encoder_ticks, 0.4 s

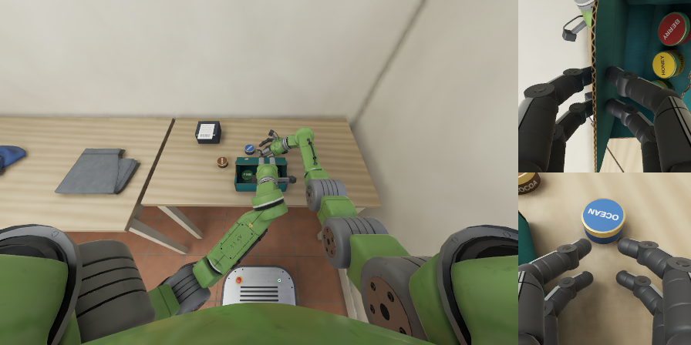R joints -1 38 11 35 73 -82 34, 708 -13 39, 29 71 -64, 93 -38 0, 24, tips 19 -20 147, 18 20 146, -18 20 146, -18 -20 146. L joints -49 -31 55 97 -15 -91 68, 495 -26 204, 87 0 -50, -50 1 -87, 1, tips 19 7 147, 18 -10 147, -18 -10 147, -18 9 147. Torso joints 697. Base. Head 0 56. Camera 104 0 732, 56 0 -83, 0 -100 0
2041,2480,2173,2451,2875,1119,2432,24,19,-20,147,18,20,146,-18,20,146,-18,-20,146,1493,1698,2676,3152,1880,1007,2821,1,19,7,147,18,-10,147,-18,-10,147,-18,9,147,697,0,0,2048,2049,2686

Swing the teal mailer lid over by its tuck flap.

2041,2479,2174,2451,2875,1119,2433,24,19,-20,147,18,20,146,-18,20,146,-18,-21,146,1450,1676,2591,3175,1683,1144,2894,0,19,-11,138,18,16,133,-18,16,133,-18,-16,133,697,0,0,2048,2049,2686
